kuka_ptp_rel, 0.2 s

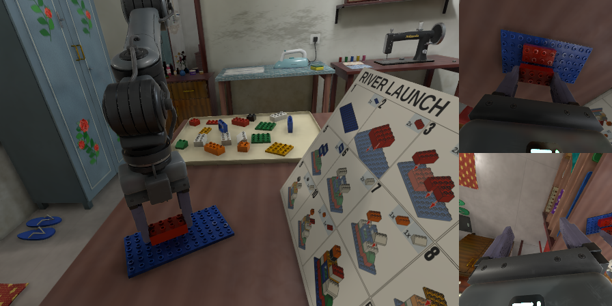R joints -22 4 -15 119 -15 -97 31, 280 -146 213, 0 0 -100, 0 100 0, 94. L joints 9 -2 -11 63 -1 -72 16, 448 163 55, -1 0 -100, -7 100 0, 62. Torso joints 662. Base. Camera 809 172 351, -85 28 -45, 35 93 -9

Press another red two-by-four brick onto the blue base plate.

L: PTP_REL {A1 0.13, A2 0.00, A3 0.06, A4 -0.42, A5 -0.03, A6 0.29, A7 -0.03}
L: GRIP(51.2)
